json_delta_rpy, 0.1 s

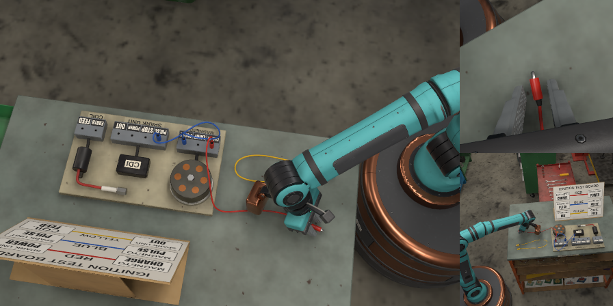R 374 488 16, -44 -1 -90, -3 100 0, 28. Base. Camera 414 952 1436, 15 -36 -92, -90 -43 1

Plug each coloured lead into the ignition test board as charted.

{"arm": {"position": {"x": -0.1, "y": 0.8, "z": -0.3}, "grip": 0.00}}
